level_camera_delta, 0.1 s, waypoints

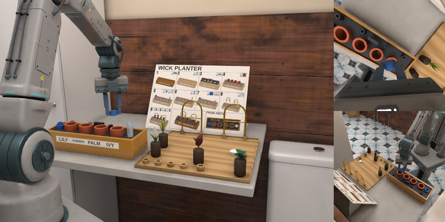R -194 277 1071, 1 100 1, 96 -1 29, 30. Camera 427, -1 25 97, 100 2 0

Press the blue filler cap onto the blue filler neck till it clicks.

R441502522500488500490
